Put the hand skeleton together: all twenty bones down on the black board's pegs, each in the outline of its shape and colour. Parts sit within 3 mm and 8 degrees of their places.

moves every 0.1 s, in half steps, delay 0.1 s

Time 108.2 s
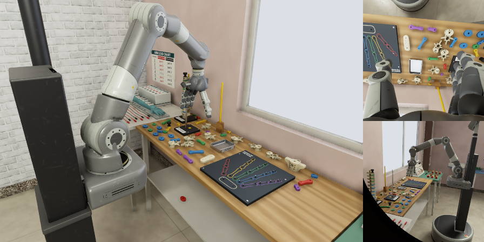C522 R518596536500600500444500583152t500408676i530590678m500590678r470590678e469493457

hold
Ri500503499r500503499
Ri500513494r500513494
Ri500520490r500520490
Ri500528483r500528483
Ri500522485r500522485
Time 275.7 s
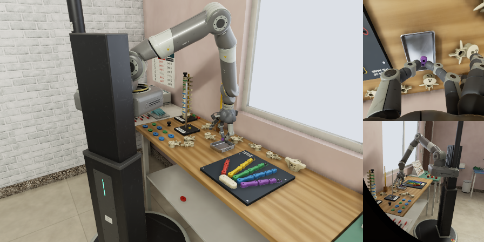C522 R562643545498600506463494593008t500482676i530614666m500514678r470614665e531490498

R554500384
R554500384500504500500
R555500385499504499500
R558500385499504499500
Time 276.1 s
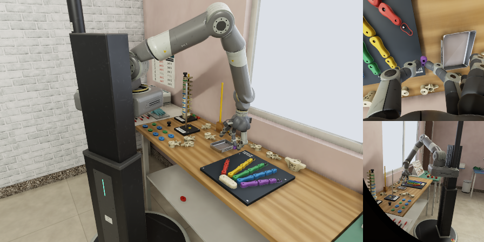C522 R573643523498600506466494594008t500482676i530614666m500514678r470614665e531492483

R561500388
R561500388500504500500
R564500388
R566500388499504499500
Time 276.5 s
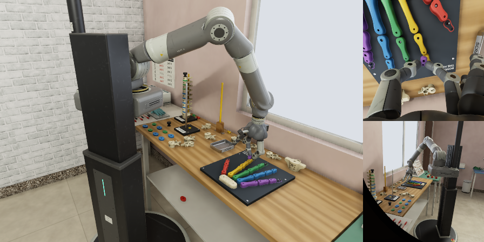C522 R586643498498600506468494595008t500482676i530614666m500514678r470614665e529498468

R568500392e497548452
R564500402499504499500
R554502415
R540510441
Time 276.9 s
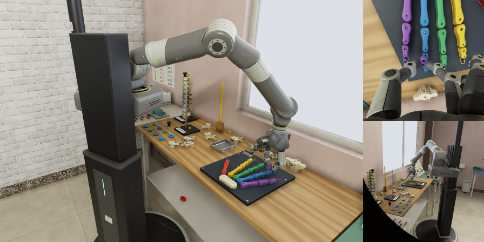C522 R602643472498600506471494595008t500482676i530614666m500514678r470614665e529511456

R524516465
R511518483
R503516494
hold
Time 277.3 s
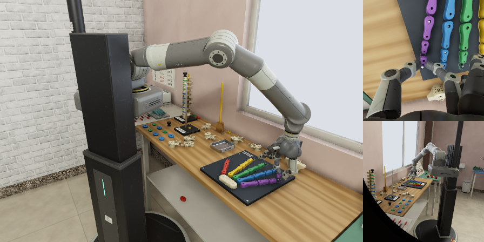C522 R606646465498600505471494596008t500482676i530614666m500514678r470614665e530517456

hold
hold
hold
hold
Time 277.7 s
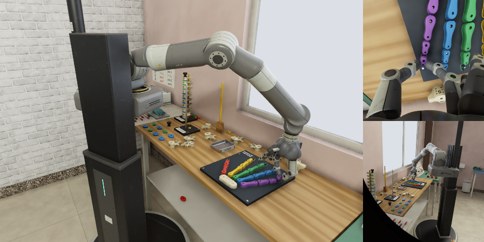C522 R606647465499600505471495596008t500482676i530614666m500514678r470614665e530516456

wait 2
R500502503501502501500
hold
R501504501
R501506501
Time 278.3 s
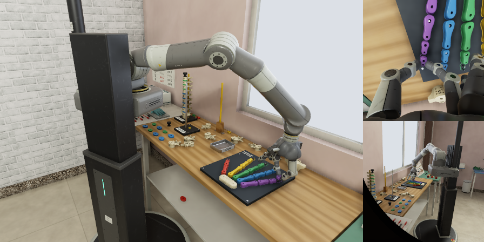C522 R606647465498600506472494596008t500482676i530614666m500514678r470614665e530517456

R500512500
R500514500
R500512500
R500508500
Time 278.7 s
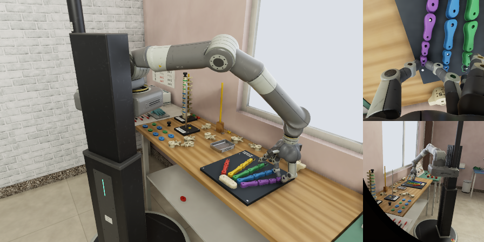C522 R606650465498600506472494596008t500482676i530614666m500514678r470614665e531519456

hold
hold
hold
hold
R499500501t500501500m500498500
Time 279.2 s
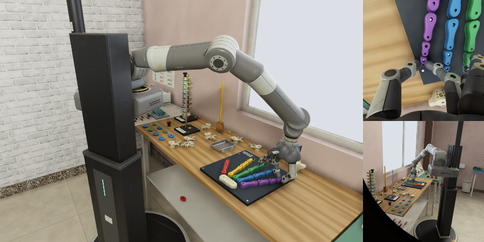C522 R606651465498600505472494596008t500482676i530614666m500514678r470614665e531520456

Rt500501500m500499500
R500498500t500498500m500501500
R500496500t500497500m500503500
R499486504t500496500m500504500
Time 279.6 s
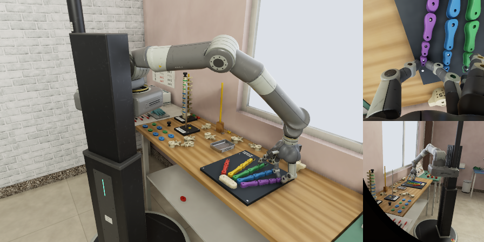C522 R606650465498600506472494596011t500481676i530614666m500515679r470614665e531519456

R496474510500504503500t500501500m500500499
R487456530497512508500t500493500i500505496m500508500r500505496
R477446554494520514500t500485500i500507494m500516500r500508494
R466450582492528520500t500476500i500508493m500524500r500508493
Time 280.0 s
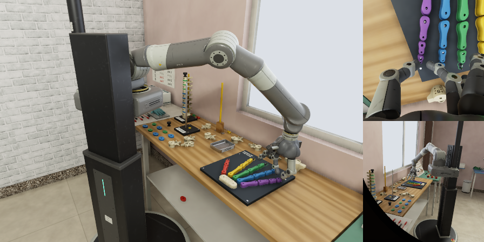C522 R604643470494600505478494597019t500477676i530616664m500520678r470616664e531511461

R456464600492534525500t500472500i500506495m500526500r500506495
R453482612494536528500t500471500i500504497m500527500
R452494613496536530500t500470500i500503498m500528500e523514559
R451500612497534531500t500474499m500528499r500501499
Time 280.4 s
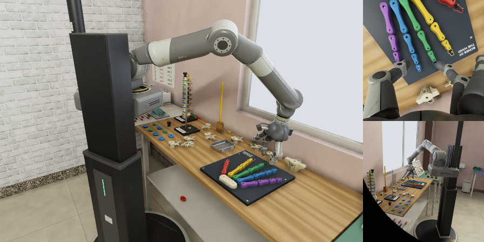C522 R595637491477597503504498600081t500447676i530624658m500551679r470624658e535508475

R451502612500534531500t500471499m500528499
R451502612503536528500t500475500m500525499
R451502612506536528500t500483501m500517500
R451502609509534528500m500508500
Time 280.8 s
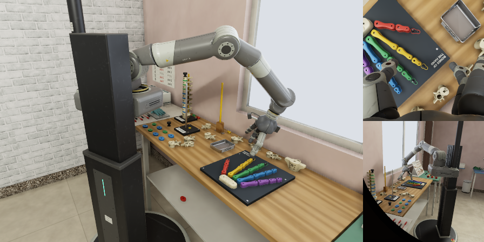C522 R583637516458590512531502595148t500415677i530625657m500586678r470624657e539514485

R451502609509534528500t500495499m500502500
R449502608511534528500
R449502608514534525500e506532497
R449504608516534524500e504534487
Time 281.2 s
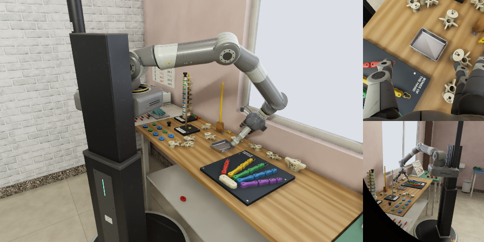C522 R572637541446578530554505584152t500409676i530625657m500590678r470624657e541520488

R449502608517534523500e503530486
R449502608520534520500
R449504605521534518500t500499500
R455506591520532517500
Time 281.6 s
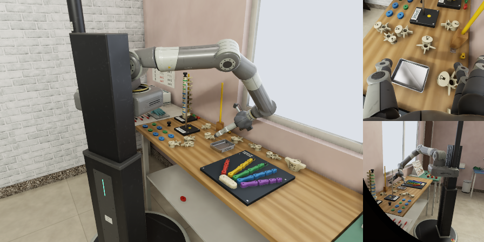C522 R561637565444564553572506569152t500408676i530625657m500590678r470624657e541527486

R463508574518528513500
R477506548514518508500
R489504523508510503500
R496504507
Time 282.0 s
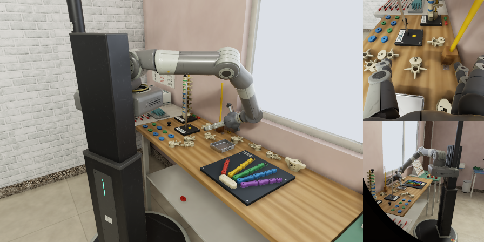C522 R554638580448552568582507557152t500407676i530625657m500590678r470624657e541532482

R499502501
hold
hold
hold
Ri500495504r500496504
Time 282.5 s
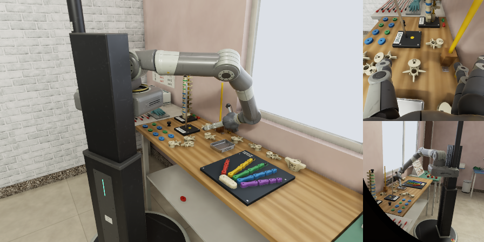C522 R554638580450552569583506556152t500407676i530625657m500590678r470624657e541533482

Ri500486511r500485512
Ri500478515r500473518
Ri500474516r500471517
Ri500478511r500479510
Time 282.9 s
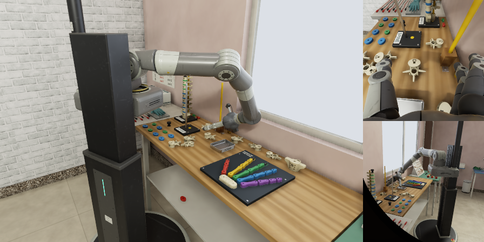C522 R554638580450552569583506556152t500407676i530604672m500590678r470601674e541533482

hold
hold
hold
R504502504504500501500
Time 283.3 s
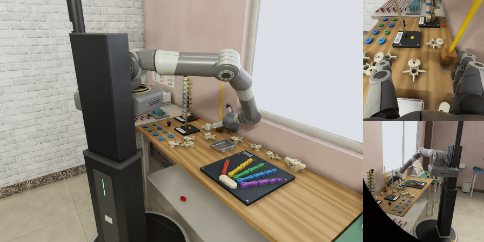C522 R554638580450552569583506556152t500407676i530591678m500590678r470590678e541533482

R507504510507498501500
R513506518508496500500
R517510525508494497500
R520514528508494497500
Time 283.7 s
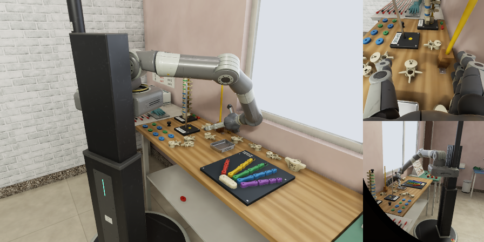C522 R557640584448548571581502559152t500407676i530591678m500590678r470590678e541539485

R520518528507496499500
R517520523508496500500
R514520517507498501500
R511518511506500503500
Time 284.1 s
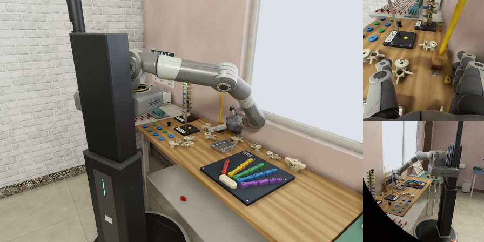C522 R560643588445544571579499561152t500407676i530591678m500590678r470590678e541546491

R506516506504500501500
R501510501
hold
hold
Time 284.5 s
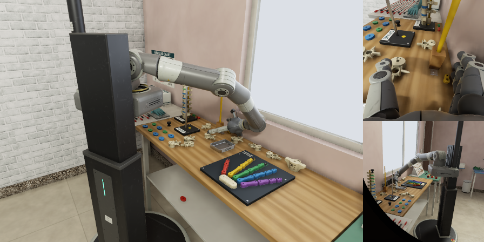C522 R561646590445542572579498561152t500407676i530591678m500590678r470590678e541552494

hold
R501508501503500503500
R501514501504500504500
R500516500504500504500
R500510497503500503500t500501500i500499501r500499501
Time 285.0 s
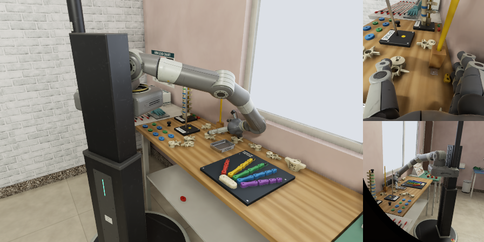C522 R562648590444539573579499561152t500407676i530591678m500590678r470590678e540557495

R497506494503500503500m500499500
R494500492501500504500t500504500i500496500m500496500r500497500
R493500487t500502501i500498501m500499501r500498501
R494498486500500503500t500502500i500498500m500498500r500498500
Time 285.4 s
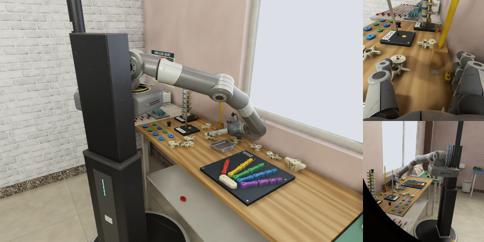C522 R561649588443537574579500561152t500410676i530588678m500588678r470588678e539558494

R493498484500500503500
R492498483499498504500t500502500
R490496482496498501500t500503499i500497499m500497499r500496499
R487496482494500500500t500503499i500496499m500496499
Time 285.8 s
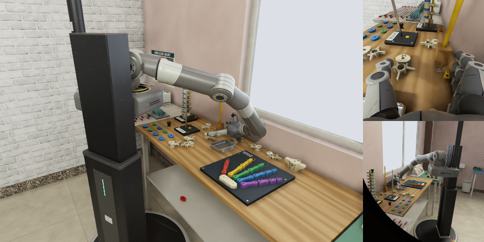C522 R559649585442536573579502562152t500412677i530587679m500586679r470587679e540556492

R489496480493500499500t500503499i500496499m500496499r500496499
R490498482492498497500t500503500i500495500m500495500r500495500
R490498484490498496500t500504500i500495500m500494500r500494500
R489498486490498496500i500494500m500494500r500494500
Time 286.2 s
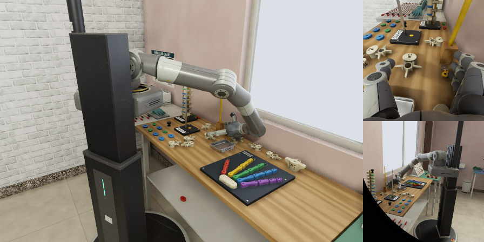C522 R557648581442540571579504562143t500415676i530581678m500581678r470581678e540552489

R493498487493498496500t500503500i500495500m500495500r500495500
R496500490494498497500t500503500i500496500m500496500r500496500
R497500494494500497500t500503500i500497500
R497498497496500499500t500504500
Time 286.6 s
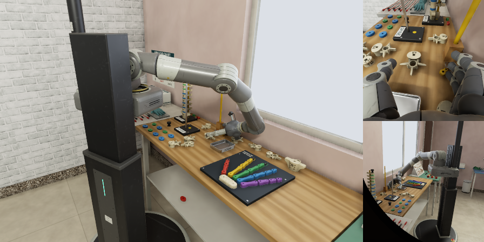C522 R555648578443546568578505562131t500420676i530574678m500574678r470574678e541545487

Rt500504499i500499500
Rt500501500i500498500m500499500r500498500
Rt500501500m500498500
Rt500501500i500500501m500500501r500500501
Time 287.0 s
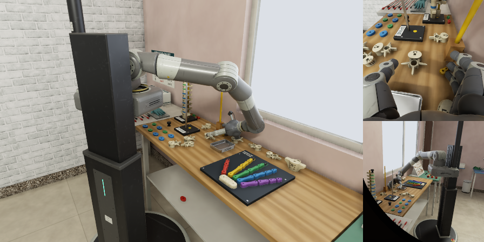C522 R555648578443547567578506562127t500423676i530572678m500573678r470573678e541545487

Ri500501500m500501500r500501500
Rm500501500
hold
R500498500
R500494500
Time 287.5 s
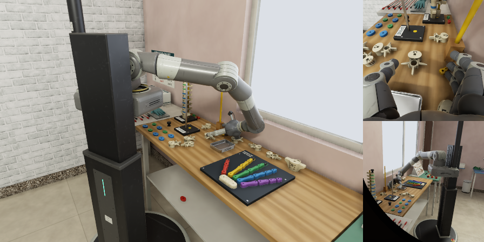C522 R555648578443547567578506562125t500425676i530573678m500573678r470573678e541545487

R501488501500502500500
R501482501t500503500i500497500m500497500r500497500
R497476503500504500500i500498500m500499500r500498500
R493472507500506500500t500503500i500497500m500497500r500496500
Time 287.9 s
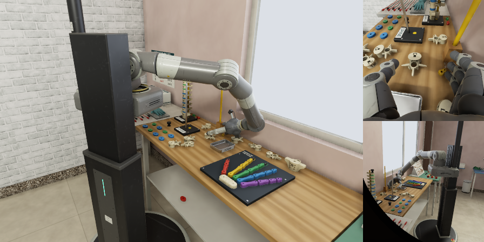C522 R555644578444548568579506561122t500426676i530571678m500572678r470571678e541541485

R480468511500506500500t500504500i500496500m500495500r500496500e497474472
R467468516500508500500i500494500r500494500e494466466
R453466521500510500500t500503500i500495500m500495500
R443464528499512499500t500503500i500494500m500495500r500494500
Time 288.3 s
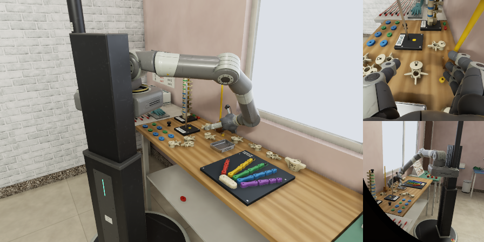C522 R549637582449548571583506555114t500430676i530566678m500567678r470566678e540533479

R438468540500512500500m500495500
R439470550500512500500t500503500
R445476558499512501500t500504500
R453480566499512501500t500504500
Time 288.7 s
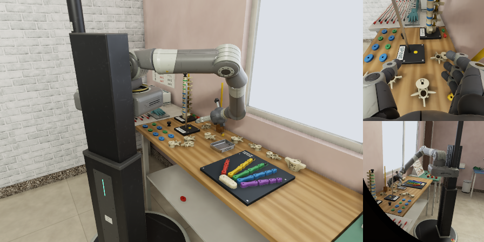C522 R536631593456548575588506547107t500432676i530562678m500563678r470562678e539527476

R468488575500510500500t500502500i500498500m500498500r500498500
R480494582501508499500t500502500i500499500m500499500r500500501
R490500586501506499500
R496506589501504499500t500499500i500503500m500503500r500503500
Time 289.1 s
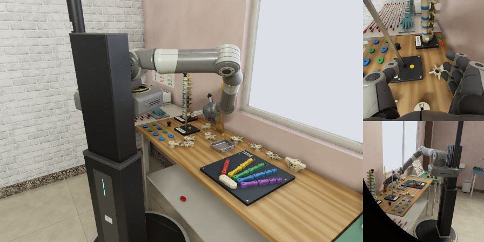C522 R531629610461548578591506542104t500435676i530561678m500562678r470562678e541529485

R497512585503502497500
R496516581504502496500t500497500i500505500m500505500r500504499
R493518575504500496500t500496500i500504500m500504500r500504500
R489522574503500494500t500497500
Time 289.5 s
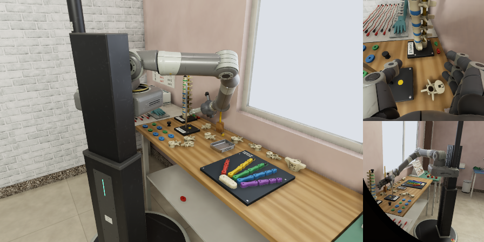C522 R530632626462548579591504541109t500433676i530565678m500565678r470565678e542534495

R482524572501500496500t500495500i500504500m500504500r500504500
R476524569501500496500t500497500i500503500m500502500r500502500
R472522565501500496500t500494500i500506500m500506500r500505500
R468520561500500497500t500497500i500503500m500503500r500503500
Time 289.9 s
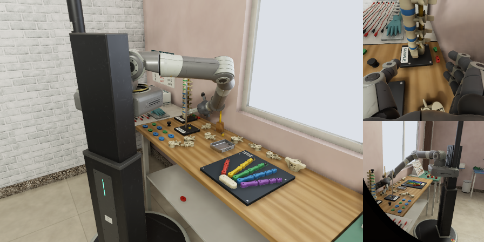C522 R525637644462548579590501543118t500429676i530570678m500569678r470569678e541543512

R466518554499500499500t500494500i500506500m500506500r500506500
R466516548499500499500t500497500i500502500m500502500r500503500
R467512538499500499500t500493500i500506500m500506500r500507500
R472510531499500499500t500497500i500502500m500502500r500502500
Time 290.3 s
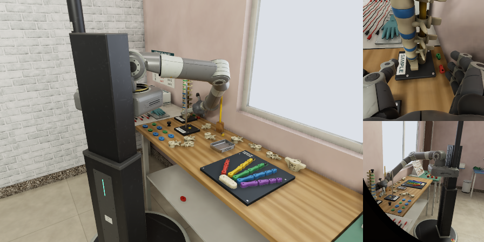C522 R517641655462549578590500543128t500423676i530575678m500574678r470575678e539547522

R477508525499500499500t500494500i500506500m500506500r500506500
R483506520
R489502514
R493500507
